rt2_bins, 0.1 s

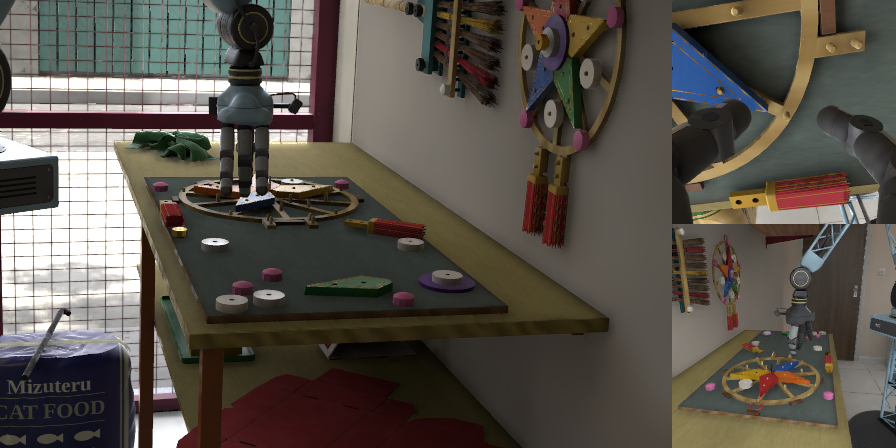R 599 -38 83, 2 -3 -100, -64 -77 1, 48, tips 0 -36 176, 30 125 157, 0 35 178, -30 122 159. Base. Camera -670 -1577 517, 68 69 -25, 72 -69 5

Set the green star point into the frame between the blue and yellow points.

0 121 111 127 128 128 133 175 128 128 128 128 128 128 128 128 128 128 128 128 128 128 128
